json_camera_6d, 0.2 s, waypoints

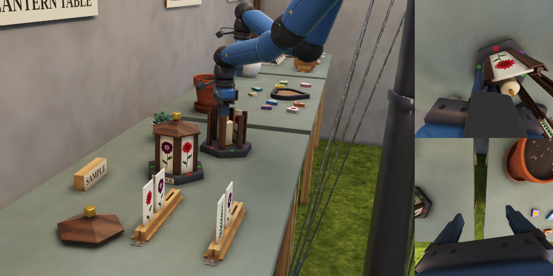R 121 -264 1901, -8 93 35, 5 -35 94, 94. L 53 -55 1672, -3 95 31, 24 30 -92, 7. Base. Camera 538, 4 -95 -30
{"right": {"position": [0.121, -0.264, 1.901], "rotation": [-0.995, -0.096, 0.016, 0.048, -0.348, 0.936], "gripper": 0.094}, "left": {"position": [0.053, -0.055, 1.672], "rotation": [0.969, -0.047, 0.241, 0.244, 0.304, -0.921], "gripper": 0.007}, "base": [0.000, 0.000, 0.000]}

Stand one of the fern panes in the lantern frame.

{"right": {"position": [0.122, -0.264, 1.901], "rotation": [-0.996, -0.093, 0.009, 0.041, -0.353, 0.935], "gripper": 0.094}, "left": {"position": [0.053, -0.054, 1.672], "rotation": [0.969, -0.039, 0.244, 0.244, 0.306, -0.920], "gripper": 0.020}, "base": [0.001, 0.000, -0.001]}
